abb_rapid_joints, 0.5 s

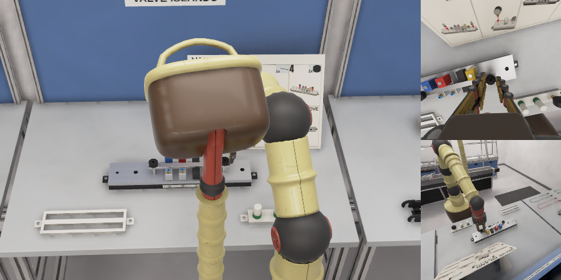R joints -9 5 28 92 0 55 24, 565 86 99, 0 0 -100, -26 -96 0, 25. Torso joints 124. Base. Camera -616 262 1386, 69 -8 -72, -10 -99 1
MoveAbsJ [-9.1,4.9,27.9,92.4,0.0,54.5,24.4], vmax, fine, tool0;
g_MoveTo 25.1;
Set_torso [124.1];
Set_base [0.0,0.0,0.0];

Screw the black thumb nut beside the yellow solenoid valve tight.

MoveAbsJ [-9.2,4.8,28.0,92.5,-0.1,54.2,92.1], vmax, fine, tool0;
g_MoveTo 18.2;
Set_base [0.1,0.2,0.0];
